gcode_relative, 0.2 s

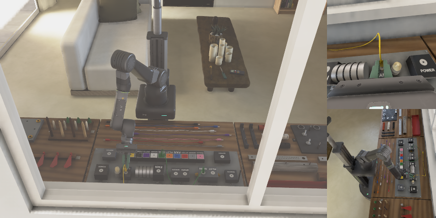R 617 -134 81, 78 0 -62, 0 -100 0, 10. Base. Camera 1779 117 1422, -78 -3 -63, -4 100 0

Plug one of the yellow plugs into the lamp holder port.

G91 G1 X-0.1 Y-0.5 Z-8.2 A0.0 B0.0 C0.0 S0.3
